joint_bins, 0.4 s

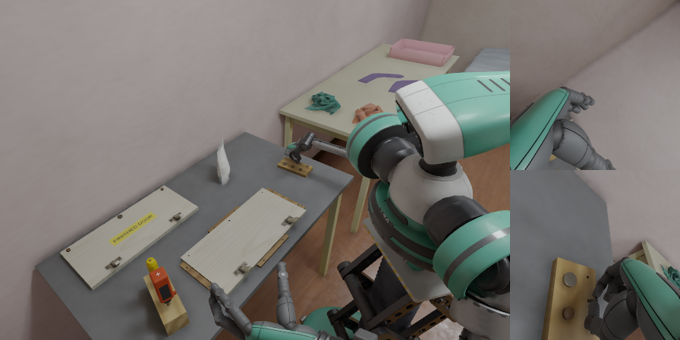R joints -36 25 58 90 18 -55 29, 90 -749 25, -13 -10 -99, 29 -95 6, 1, tips 17 34 106, 19 56 108, 6 44 73, -10 40 65, -21 39 59. L joints 25 26 13 121 79 -61 69, 488 173 508, 14 -99 8, -99 -14 1, 96, tips 15 12 123, 21 -106 124, 4 -106 125, -13 -107 122, -28 -104 102. Torso joints 333. Base. Camera 530 468 970, -15 -77 -61, -98 21 -3

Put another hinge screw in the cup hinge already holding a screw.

123 124 120 163 130 115 125 1 128 128 128 128 128 128 128 128 128 128 128 128 128 128 128 128 128 128 128 128 128 128 255 128 128 128 128 128 128 128 128 128 128 128 128 128 128 128 128 128 128 128
